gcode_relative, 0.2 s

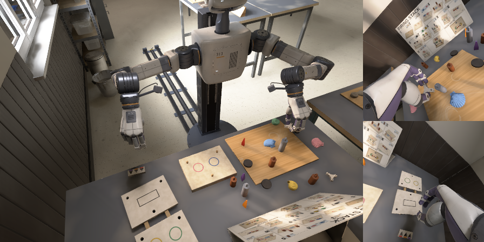R 540 -529 279, 0 0 -100, 98 -21 0, 18, tips 15 30 124, 24 63 125, 7 64 125, -10 41 66, -22 39 60. L 578 110 163, 0 0 -100, -100 2 0, 23, tips 15 -27 124, 24 -65 125, 6 -66 125, -10 -43 56, -22 -42 51. Base. Camera 1069 -479 878, -69 14 -71, 28 96 -8

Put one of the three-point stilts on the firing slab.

T1 G91 G1 X0.0 Y0.0 Z0.0 A0.0 B0.0 C0.0 S18.1
T2 G91 G1 X0.0 Y0.0 Z0.0 A0.0 B0.0 C0.0 S8.1
M100 (base) 0.0 0.0 -5.1
